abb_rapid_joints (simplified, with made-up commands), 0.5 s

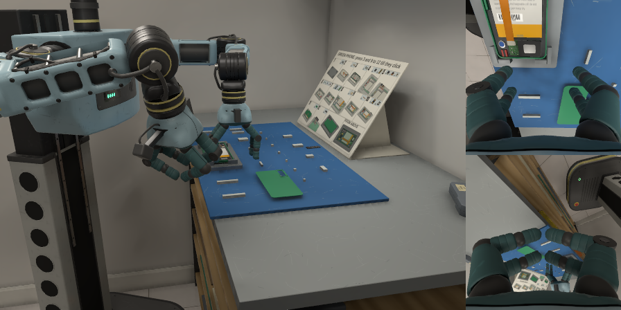R joints 78 84 -66 112 108 -88 -140, 418 -320 139, 7 33 -94, -98 19 0, 4, tips 19 -10 109, 19 10 109, -19 9 109, -19 -10 109. L joints 89 29 -90 109 -92 86 105, 412 34 56, 2 -6 -100, 90 43 -1, 86, tips 19 50 131, 19 -52 131, -19 -52 131, -19 51 131. Torso joints 650. Base. Camera 651 -918 401, -23 91 -33, 97 24 -1
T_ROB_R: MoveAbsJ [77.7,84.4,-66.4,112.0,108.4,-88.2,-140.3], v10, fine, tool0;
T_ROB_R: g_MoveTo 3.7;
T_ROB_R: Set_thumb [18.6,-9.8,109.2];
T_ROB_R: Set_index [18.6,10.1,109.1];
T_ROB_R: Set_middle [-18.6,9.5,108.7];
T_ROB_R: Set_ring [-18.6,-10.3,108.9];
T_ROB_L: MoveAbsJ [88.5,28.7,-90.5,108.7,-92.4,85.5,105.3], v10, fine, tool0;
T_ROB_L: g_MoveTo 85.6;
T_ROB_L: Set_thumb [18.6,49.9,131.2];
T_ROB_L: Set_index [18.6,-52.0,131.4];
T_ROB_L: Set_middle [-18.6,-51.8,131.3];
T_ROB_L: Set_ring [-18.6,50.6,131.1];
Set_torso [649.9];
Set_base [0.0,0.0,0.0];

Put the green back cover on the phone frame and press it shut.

T_ROB_R: MoveAbsJ [77.7,84.5,-66.4,112.2,108.5,-88.2,-140.3], v10, fine, tool0;
T_ROB_R: g_MoveTo 3.9;
T_ROB_R: Set_index [18.6,11.0,109.3];
T_ROB_R: Set_middle [-18.6,9.5,108.6];
T_ROB_R: Set_ring [-18.6,-10.4,108.8];
T_ROB_L: MoveAbsJ [91.4,6.3,-89.2,67.9,-89.4,90.7,87.8], v400, fine, tool0;
T_ROB_L: g_MoveTo 61.0;
T_ROB_L: Set_thumb [18.6,37.5,131.2];
T_ROB_L: Set_index [18.6,-39.9,131.4];
T_ROB_L: Set_middle [-18.6,-40.7,131.3];
T_ROB_L: Set_ring [-18.6,37.9,131.1];
